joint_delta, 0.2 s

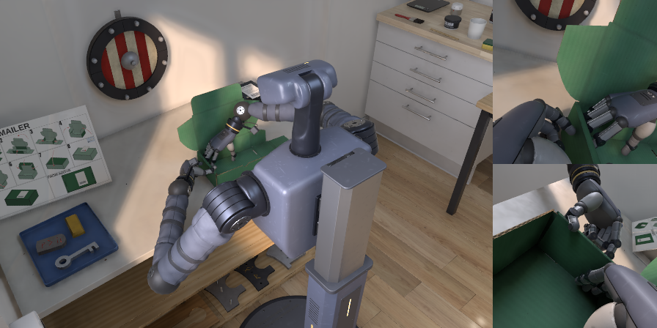R joints 67 29 -77 72 107 -60 -62, 571 -58 20, 1 9 -100, -2 100 9, 96, tips 15 -9 122, 21 105 124, 4 105 126, -12 107 121, -28 103 103. L joints 19 32 -36 108 43 -33 61, 538 31 60, 10 -86 -50, -99 -6 -9, 38, tips 46 -10 118, 14 -83 125, 6 -44 74, -10 -40 66, -21 -39 60. Torso joints 629. Base. Camera -621 634 1143, 64 -43 -64, -58 -81 -3

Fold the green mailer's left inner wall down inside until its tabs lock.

R494485507483515499489499t504500501i500500500m499530487r500500500l500501499 L540490474486550419517490t451506501i505525497m500500499r500500500l500500500 T499 B500500500
